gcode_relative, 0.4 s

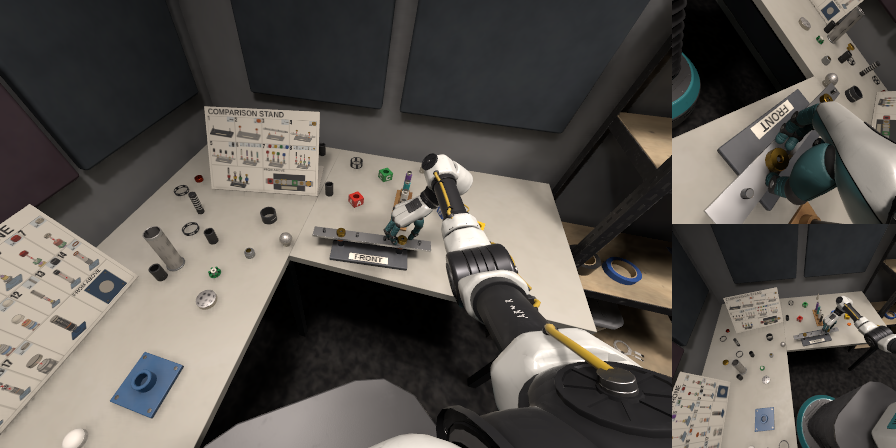R 505 -378 85, 0 0 -100, 13 99 0, 37, tips 15 21 124, 23 73 125, 6 72 125, -10 40 66, -21 40 59. Base. Head -18 48. Camera 69 -29 736, 63 -20 -75, -31 -95 0

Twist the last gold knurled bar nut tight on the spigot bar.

G91 G1 X0.0 Y-0.6 Z0.3 A0.3 B0.1 C0.6 S36.7
